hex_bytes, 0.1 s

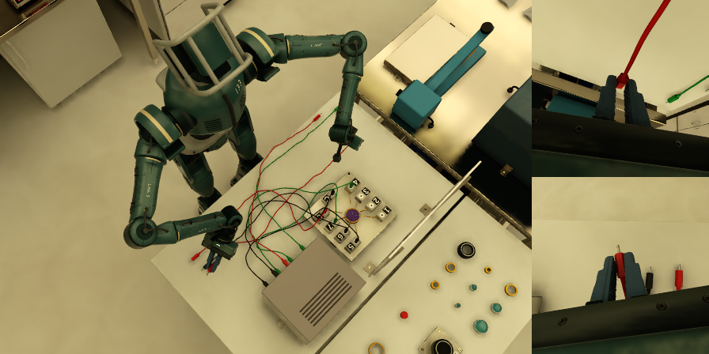R -198 1670 327, -36 67 -65, -88 0 48, 12. L 320 1682 814, 37 88 31, -77 10 62, 12. Base. Camera 1783, -1 93 37, 100 1 0

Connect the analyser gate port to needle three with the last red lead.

7AE73470D9217FF6F7FFF85478876F7EF954773FFC800800800
